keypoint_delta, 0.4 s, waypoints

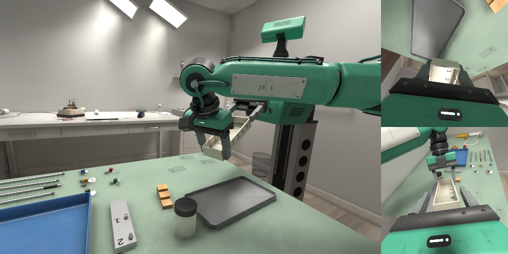R 157 60 543, -60 42 -68, -75 0 67, 78. L 75 151 453, 28 90 32, -75 0 66, 64. Camera 1091, 1 19 98, 100 -5 0

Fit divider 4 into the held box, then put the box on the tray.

R528448533509499491491499507 L505503488494510473470512477
